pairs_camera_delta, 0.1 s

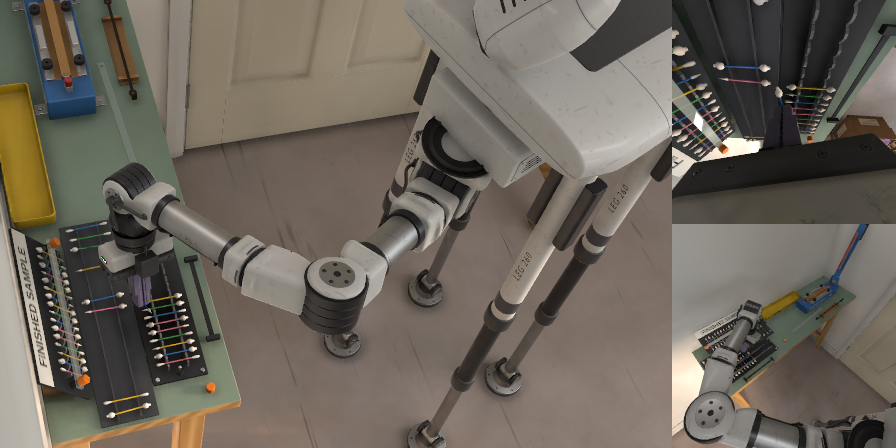R -325 122 1763, -4 79 61, 80 -34 49, 1. Camera 2441, 15 -54 -83

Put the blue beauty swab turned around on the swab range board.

position x=+12 y=-15 z=+12 rotation rx=+1.1 ry=-22.8 rz=-17.6 grip=-1
